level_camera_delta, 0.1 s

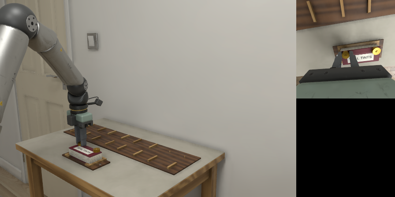R -265 413 1054, 0 100 0, 71 0 -71, 23. Base. Camera 466, 0 22 97, 100 1 0

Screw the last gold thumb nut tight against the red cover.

R499500500500548500477 B500500500
